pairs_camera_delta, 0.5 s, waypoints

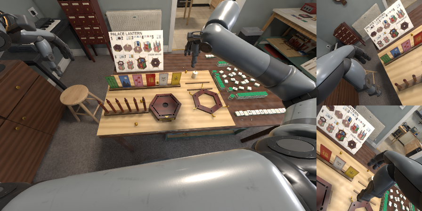R 165 -241 540, 0 54 84, -12 -84 53, 83, tips 17 -3 124, 28 95 125, 6 97 125, -13 40 67. L -343 -154 382, 0 54 84, 14 84 -53, 83, tips 17 3 124, 28 -95 125, 6 -97 125, -13 -40 67. Base. Head -8 58. Camera 646, 0 -54 -84

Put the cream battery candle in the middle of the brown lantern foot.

R: position x=+54 y=-22 z=+109 rotation rx=+0.3 ry=+2.6 rz=+4.4 grip=-23 thumb thumb_x=+0 thumb_y=+12 thumb_z=+0 index index_x=-1 index_y=-11 index_z=+0 middle middle_x=+0 middle_y=-13 middle_z=+0 ring ring_x=+0 ring_y=+0 ring_z=+0 | L: position x=+0 y=+0 z=+0 grip=-40 thumb thumb_x=+0 thumb_y=-19 thumb_z=+0 index index_x=-2 index_y=+22 index_z=+0 middle middle_x=+0 middle_y=+23 middle_z=+0 ring ring_x=+0 ring_y=+0 ring_z=+1 | base forward=+0 left=+0 turn_left=+0.0
